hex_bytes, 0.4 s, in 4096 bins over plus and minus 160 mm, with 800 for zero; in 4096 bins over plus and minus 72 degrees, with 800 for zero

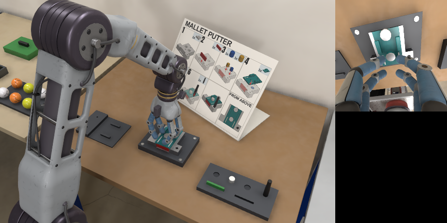R -21 766 739, -8 99 -11, 78 0 -62, 22, tips 18 -19 146, 18 19 147, -18 18 147, -18 -18 147. Base. Camera 842, -1 67 74, 100 1 0

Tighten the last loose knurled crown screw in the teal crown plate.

85689E7F173080A25ED51800800800800800800800800800800800800800800800
